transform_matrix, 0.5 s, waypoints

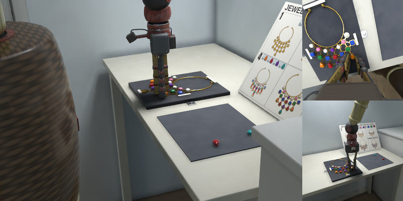R 546 300 817, 0 0 -100, -40 -91 0, 20. Camera 57 -674 1246, 39 83 -39, 89 -44 -6
matrix: 0.915 -0.404 0.003 0.546 -0.404 -0.915 -0.001 0.300 0.004 0.000 -1.000 0.817; gripper: 0.020

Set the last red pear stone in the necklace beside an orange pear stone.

matrix: 0.900 -0.436 0.003 0.545 -0.436 -0.900 -0.002 0.291 0.004 0.001 -1.000 0.836; gripper: 0.021
